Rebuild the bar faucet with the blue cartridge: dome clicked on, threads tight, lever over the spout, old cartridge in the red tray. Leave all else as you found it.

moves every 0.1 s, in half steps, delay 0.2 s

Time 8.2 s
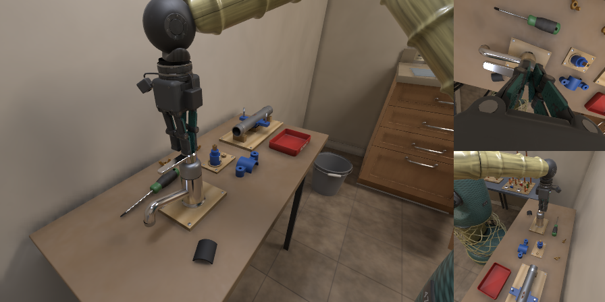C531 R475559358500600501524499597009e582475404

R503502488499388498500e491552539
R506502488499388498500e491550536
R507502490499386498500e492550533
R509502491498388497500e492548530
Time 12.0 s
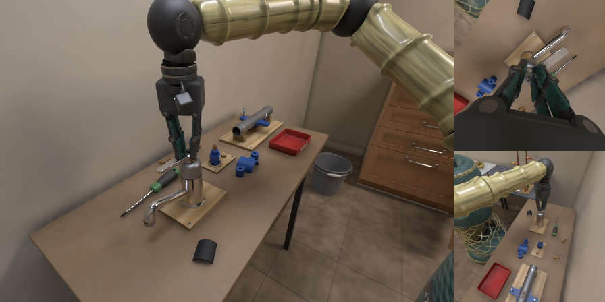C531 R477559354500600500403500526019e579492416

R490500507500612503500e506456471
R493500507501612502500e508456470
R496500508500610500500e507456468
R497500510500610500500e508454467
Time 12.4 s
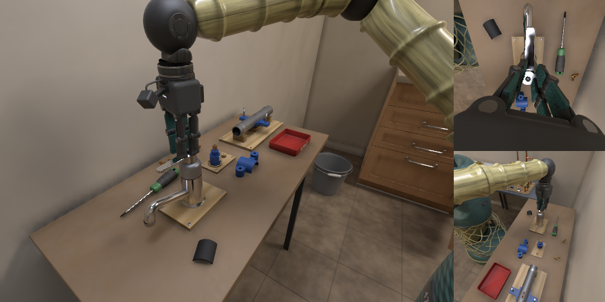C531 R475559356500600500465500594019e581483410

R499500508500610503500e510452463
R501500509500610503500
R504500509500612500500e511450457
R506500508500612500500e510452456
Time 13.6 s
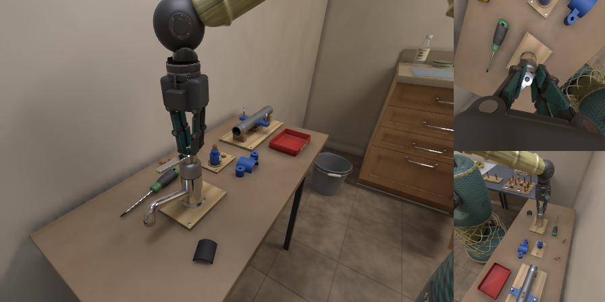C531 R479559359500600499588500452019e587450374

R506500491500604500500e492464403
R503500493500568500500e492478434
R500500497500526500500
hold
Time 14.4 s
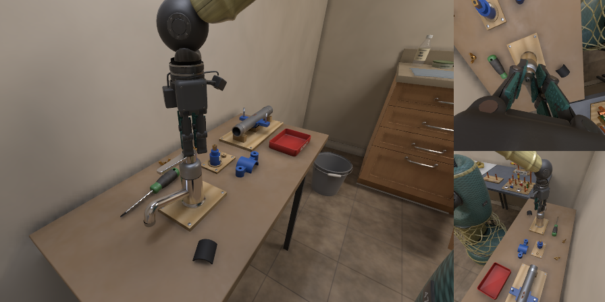C531 R480559357500600500533500406019e585442355

hold
R499500498
R498500501502476499500
R496500505500430500500e508522566
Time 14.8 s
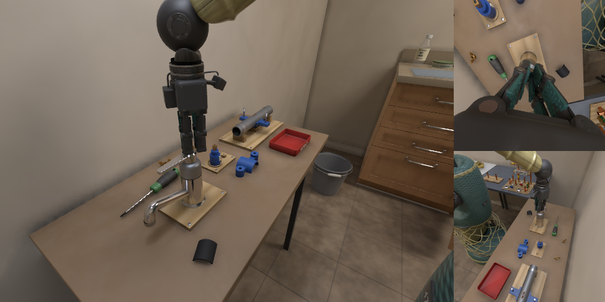C531 R480560358500600500533499406009e585442356

R493500507500398500500e511536601
R492500506500388500500e507546606
R490500503499386498500e503550596
R490500500499386498500e500554589
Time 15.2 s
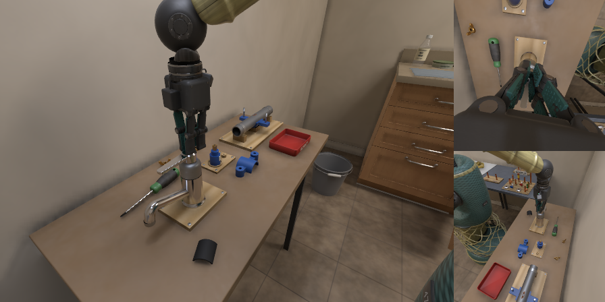C531 R479559359500600501590500456009e586449373

R489500498497386500500e496556584
R489502495497386500500e493556576
R490500493499386498500e491558570
R493500490499388498500e489558564
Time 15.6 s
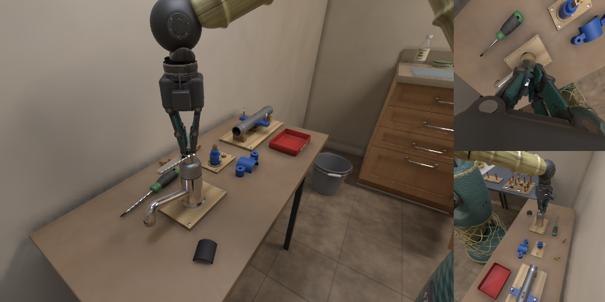C531 R477559360500600500596500529009e586460390

R495500489499388498500e489556557
R496500488499386498500e488554553
R499500488499386498500e489554547
R501500487499388498500e490552544
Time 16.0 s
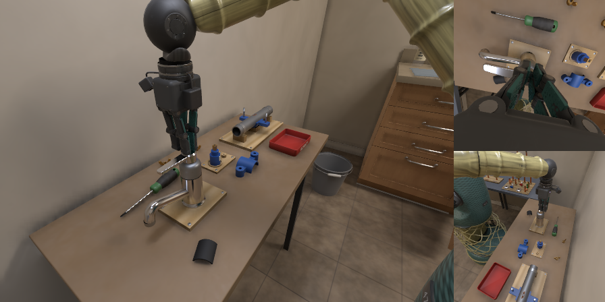C531 R475559358500600501530499595009e583472402

R503500488499388498500e489552540
R506500488498386497500e491550536
R507500490498388497500e493548535
R510500493499390498500e493546532
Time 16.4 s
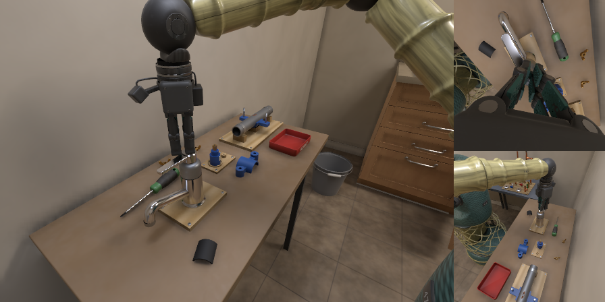C531 R475559356500600500458499591009e581483410

R511500495499392498500e497544530
R512500496500392497500e495544528
R512500499502392499500e494544526
R513500501502394499500e497542524
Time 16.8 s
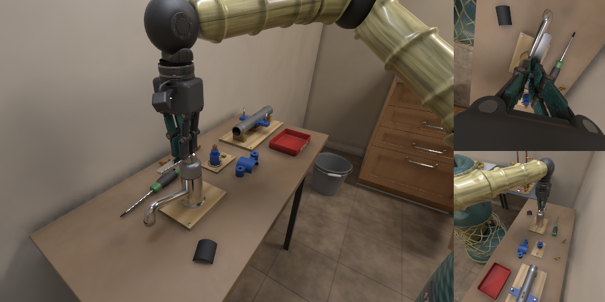C531 R477559354500600500405500530009e579492416

R511500502500392497500e499542523
R511500505500392497500e498540521
R509500506502394499500e498540521
R507500507502396499500e498538518
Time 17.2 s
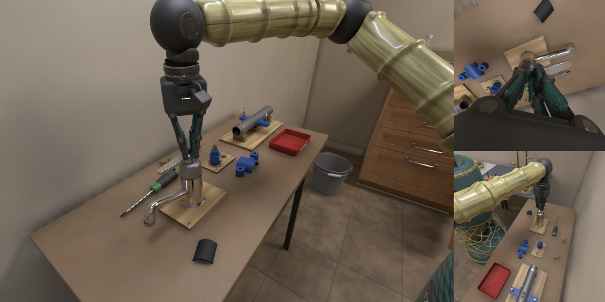C531 R479559354500600500413500451009e579501421

R506500508500402497500e499532516
R502500506500436497500e497522510
R500500503500476500500
hold
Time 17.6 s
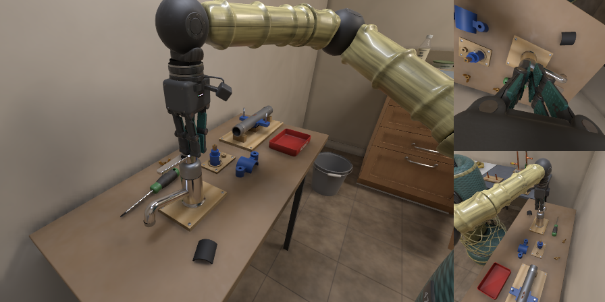C531 R481559356500600500461500408009e579508425

hold
R500500500500500500510
hold
hold
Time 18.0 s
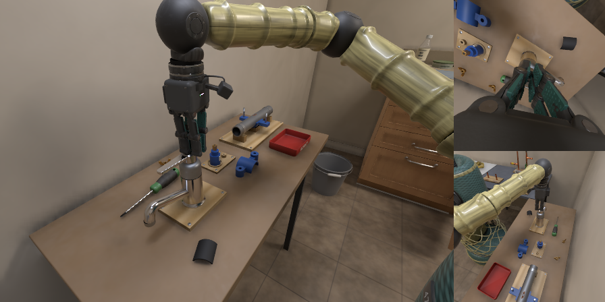C531 R481559356500600499464499407010e579508425

R499500498
R498500497500522500500
R497500495500562500500e503476490
R497500492500590500500e501468484
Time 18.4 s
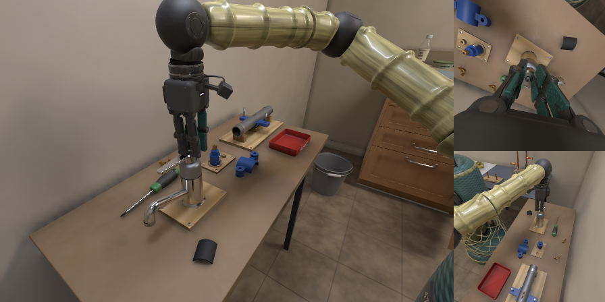C531 R480559356500600499452500412019e579508425

R493498490501602502500e500464483
R491500494501606502500e500462480
R490500497500608500500e502460479
R490498497498608501500e504460478
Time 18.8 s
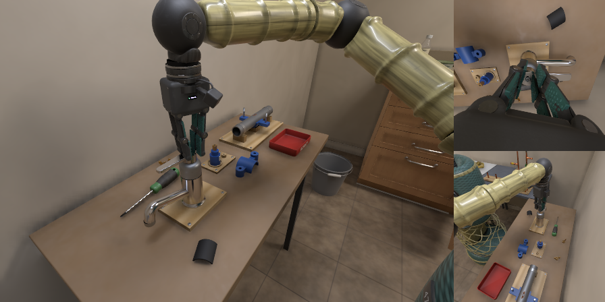C531 R479559355500600500408500462019e579500421

R489500498500606503500e504460478
R491500501500606500500e503460476
R491500504500606500500e504460475
R492500506500606503500e506460474
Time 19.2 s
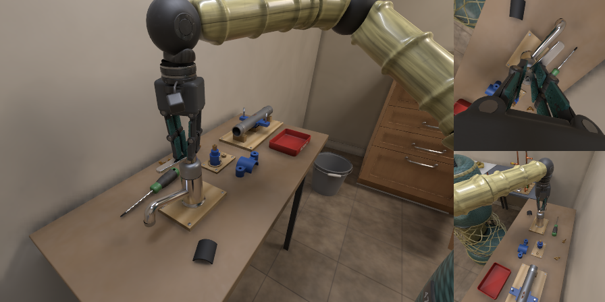C531 R477559355500600500409500542019e579491416

R495500506500608503500e507458473
R494500509500612500500e508456470
R496500508500612500500e508454467
R499500508501612502500e512452465
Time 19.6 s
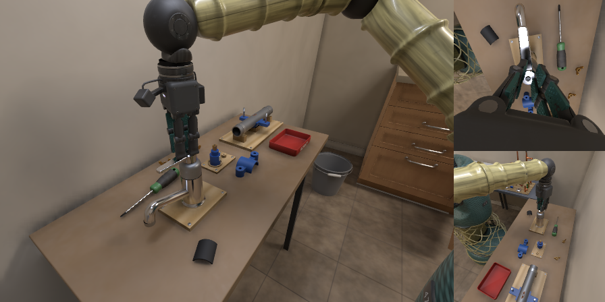C531 R475559356501600500480500598019e581482409

R501500509500612503500
R503500510498612501500e514452461
R506500508500612500500e511452457
R507500507501612502500e511448450
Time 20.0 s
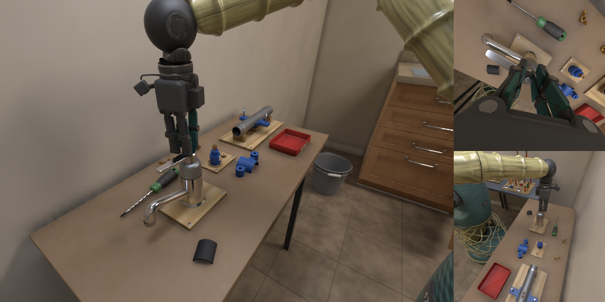C531 R476559358500600500552500585019e584471401

R508500504501612502500e511446443
R508500504501612502500e510448439
R510500503500612500500e508446433
R510500500498612501500e505446425
